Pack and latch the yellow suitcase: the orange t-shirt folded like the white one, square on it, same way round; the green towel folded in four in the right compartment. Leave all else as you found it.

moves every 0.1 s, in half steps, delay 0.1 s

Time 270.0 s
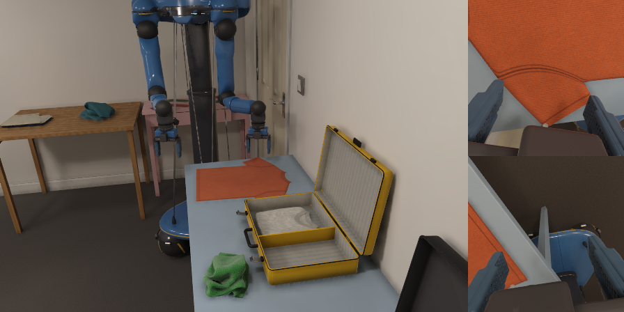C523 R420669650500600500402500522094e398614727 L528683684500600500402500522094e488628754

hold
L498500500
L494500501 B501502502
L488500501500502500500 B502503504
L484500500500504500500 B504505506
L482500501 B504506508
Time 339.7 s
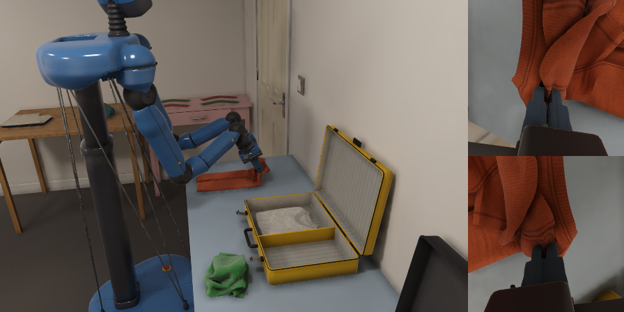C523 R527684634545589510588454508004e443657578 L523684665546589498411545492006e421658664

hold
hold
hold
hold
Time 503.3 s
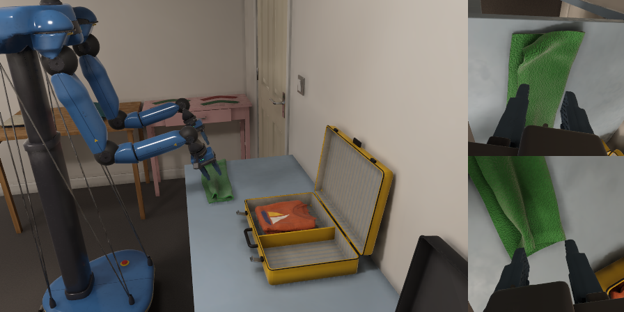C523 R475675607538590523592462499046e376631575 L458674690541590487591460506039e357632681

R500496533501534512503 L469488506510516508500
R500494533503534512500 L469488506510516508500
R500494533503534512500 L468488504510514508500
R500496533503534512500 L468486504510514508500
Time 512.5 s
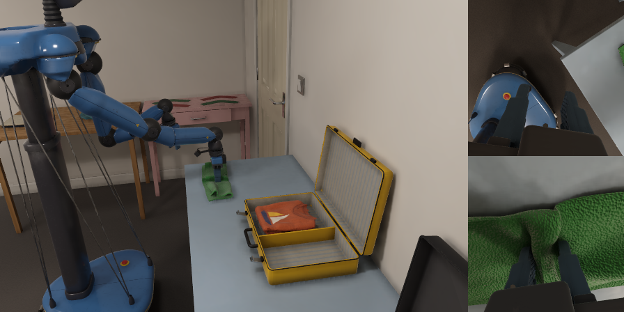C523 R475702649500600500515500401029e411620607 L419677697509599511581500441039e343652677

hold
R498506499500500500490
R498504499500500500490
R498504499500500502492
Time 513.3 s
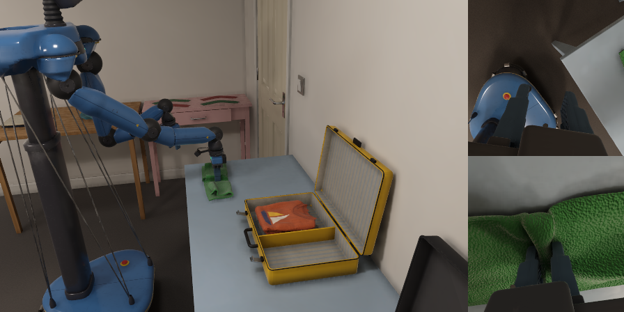C523 R475702649500600501515501401013e411621607 L419677697509599511581500441039e343652677

R498504499499500502494
R498506499500500502495
R498506499500500500495
R498504499
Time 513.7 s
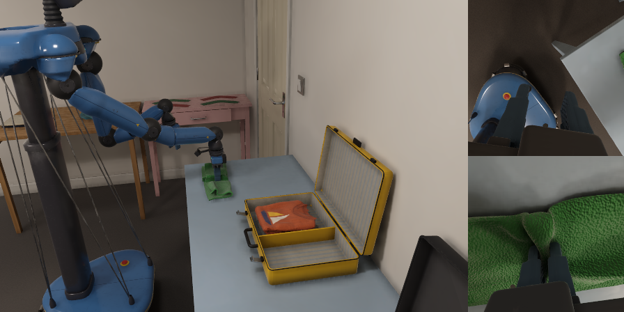C523 R475701649499600500515500401011e411620607 L419677697509599511581500441039e343652677

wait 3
R498506499
hold
hold
R498496499
R498486499
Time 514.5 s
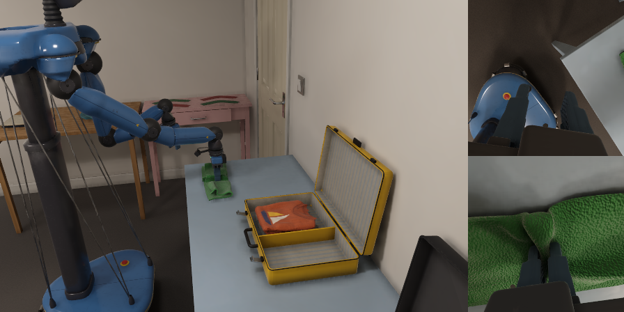C523 R475701649500600500515500401011e411620607 L419677697509599511581500441039e343652677

R498474499
R498464500
R500460500
R500458500
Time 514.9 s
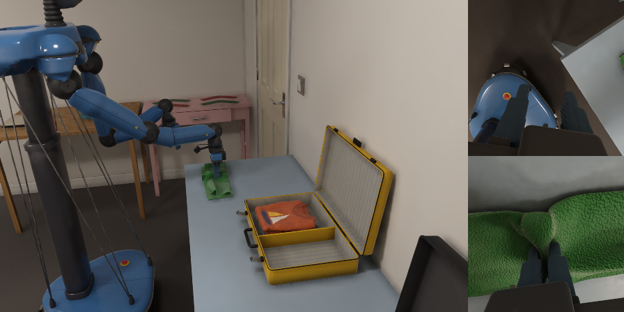C523 R475696649500600500515500401010e409623606 L419677697509599511581500441039e343652677

R500460498
R500460500
R500460500
R500460500
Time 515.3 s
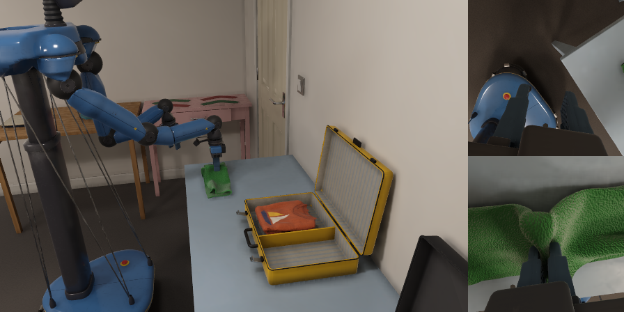C523 R475687648500600500515500401010e408624605 L419677697509599511581500441039e343652677

R500460500
R500460500
R500468500
R500480500
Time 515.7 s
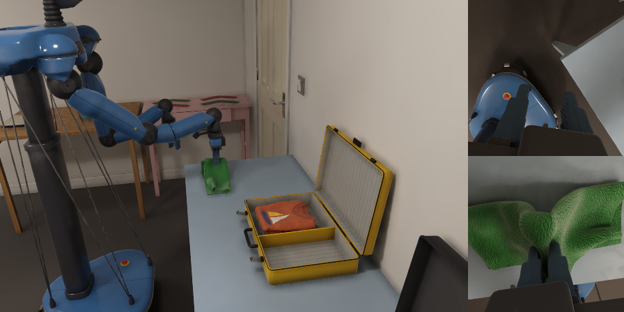C523 R475678649500600500515500401010e408624605 L419677697509599511581500441039e343652677

R500490500
hold
hold
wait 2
R498492500e500494500 L500494500e500494500
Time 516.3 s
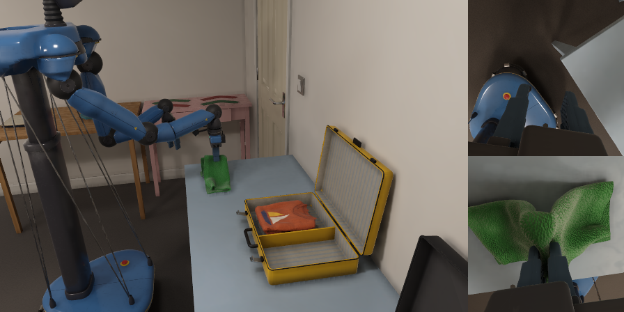C523 R475676649500600500515500401010e408624606 L419677697509599511581500441039e343652677

R498480500e500482500 L500482500e500482500
R500468500e500468500 L500468500e500468500
R500458498e500460500 L498458499e500460500
R500450498e500458500 L498448499e504458501
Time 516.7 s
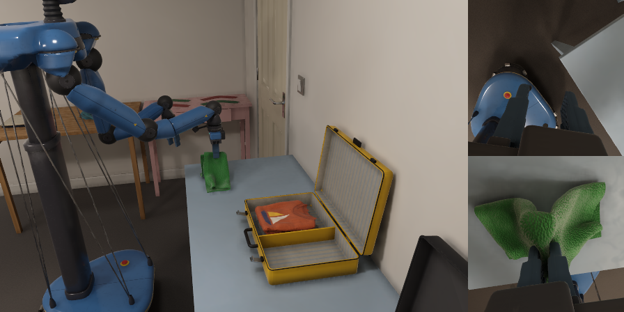C523 R475670649500600500515500401010e408620606 L419672697509599511581500441039e343649677

R500452500e500458500 L500450500e504460501
R500454500e500458502 L500456500e502460500
R500456500e500458500 L500460500e500458500
R500458500e500458500 L500460500e500458500
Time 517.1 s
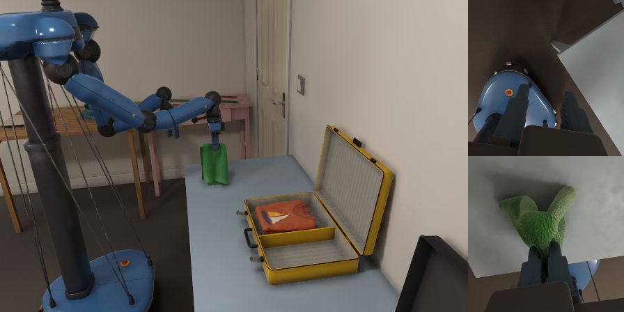C523 R475659648500600500515500401010e409611606 L419661697509599511581500441039e343639678

R498460500e500458500 L500458500e500458500
R498456500e500458500 L498456500e498458500
R500458500e500458500 L498458500e498458500
R500458500e500458500 L500460500e500460500
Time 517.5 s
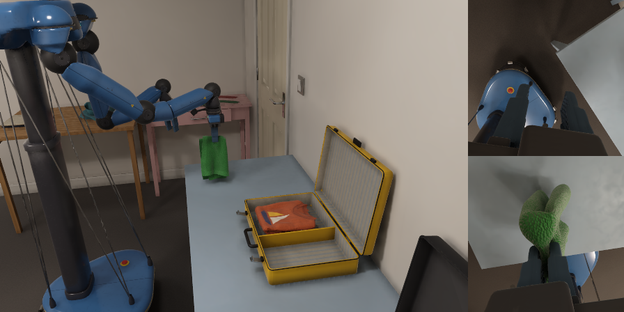C523 R475650649500600500515500401010e408601606 L419652697509599511581500441039e343630678

R500460498e500460500 L500460500e500460500
R500458500e500460500 L500458498e500460500
R500458500e500458500 L500458498e500460500
R500464500e500458500 L500464500e498460499
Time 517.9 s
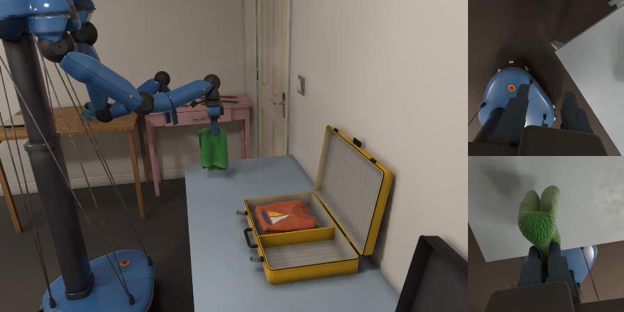C523 R475641649500600500515500401010e408592606 L419643697509599511581500441039e343621678

R500476500e500466500 L498478500e494466500
Re500482500 L498490500e496482499
hold
hold
